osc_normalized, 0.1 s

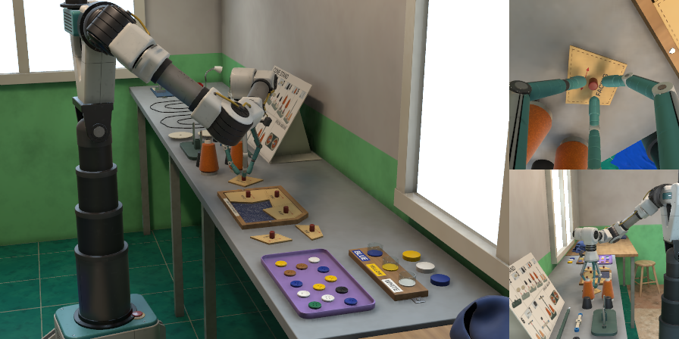R 451 -68 34, -1 -1 -100, -98 -21 1, 25, tips 0 -19 199, 16 9 199, -16 10 199. Base. Camera -459 -2201 758, 39 87 -30, 91 -41 0

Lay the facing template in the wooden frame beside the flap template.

[-0.002, -0.004, -0.015, 0.000, 0.000, 0.000, 0.81, 0.000, 0.000, 0.000, 0.000, 0.000, 0.000, 0.000, 0.000, 0.000, 0.000, 0.000, 0.000]
